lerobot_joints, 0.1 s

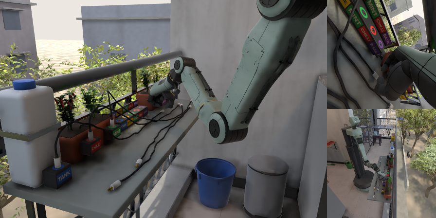R joints 23 21 101 12 -78 -54, 688 -217 29, 22 -41 -89, 91 42 3, 8, tips 22 37 129, 23 76 131, 8 52 90, -13 48 80. Torso joints 536. Base. Camera -155 613 371, 68 -68 -28, -70 -71 0
{"j1.pos": 22.7, "j2.pos": 21.4, "j3.pos": 101.2, "j4.pos": 12.2, "j5.pos": -77.7, "j6.pos": -54.2, "grip.pos": 7, "thumb_x.pos": 22.3, "thumb_y.pos": 36.7, "thumb_z.pos": 128.8, "index_x.pos": 23.4, "index_y.pos": 76.1, "index_z.pos": 130.8, "middle_x.pos": 8.0, "middle_y.pos": 52.2, "middle_z.pos": 89.6, "ring_x.pos": -13.4, "ring_y.pos": 48.2, "ring_z.pos": 79.9, "t1.pos": 536.4, "forward.pos": 0.0, "left.pos": 0.0, "turn_left.pos": 0.0}

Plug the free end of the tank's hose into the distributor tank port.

{"j1.pos": 22.1, "j2.pos": 20.9, "j3.pos": 99.5, "j4.pos": 11.0, "j5.pos": -75.9, "j6.pos": -54.6, "grip.pos": 8, "thumb_x.pos": 22.4, "thumb_y.pos": 36.2, "thumb_z.pos": 129.1, "index_x.pos": 23.1, "index_y.pos": 76.6, "index_z.pos": 130.9, "middle_x.pos": 7.9, "middle_y.pos": 52.3, "middle_z.pos": 89.9, "ring_x.pos": -13.4, "ring_y.pos": 48.2, "ring_z.pos": 80.2, "t1.pos": 536.4, "forward.pos": 0.0, "left.pos": 0.0, "turn_left.pos": 0.0}
